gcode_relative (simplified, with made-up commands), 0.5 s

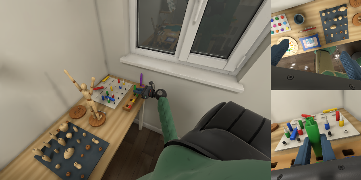R 659 -450 872, 87 47 -17, 47 -88 0, 21. L 562 310 1411, 0 0 -100, 0 -100 0, 110. Base. Head -37 43. Camera 124 -47 1512, 58 -43 -69, -60 -80 0

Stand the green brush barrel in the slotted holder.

T1 G91 G1 X0.8 Y0.3 Z-13.8 A0.0 B0.0 C0.5 S17.3
